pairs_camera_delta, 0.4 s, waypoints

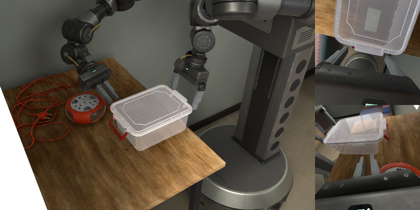R -154 -23 1074, 65 75 -14, -66 47 -58, 16. L 87 -27 1064, -24 85 47, -56 -52 65, 108. Camera 719, 0 -78 -62

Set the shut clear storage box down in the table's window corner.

R: position x=+0 y=+0 z=+0 | L: position x=+6 y=+8 z=+11 rotation rx=-7.1 ry=-6.5 rz=+8.9
